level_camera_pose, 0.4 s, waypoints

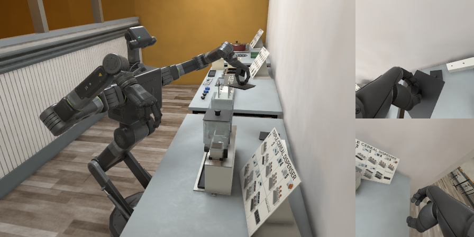R -113 378 835, 2 100 -4, 81 -4 -59, 36, tips 15 21 124, 24 73 125, 6 73 125, -10 40 66, -21 39 60. L 362 461 1559, 1 100 0, -98 1 -20, 16, tips 15 -31 124, 24 -62 125, 7 -62 125, -10 -42 56, -22 -42 51. Base. Camera 831, -2 40 92, 100 4 0
R472594459502600496581496441036t500500500i500500500m500500500r500500500l500500500 L590615640501600500402501480016t500500500i500500500m500500500r500500500l500500500 B500500500

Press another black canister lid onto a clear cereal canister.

R472594459502600497581496441036m500501500r500501499 L581601619500600500400500503001t501489497i499506499m500506498r499499499l501501501
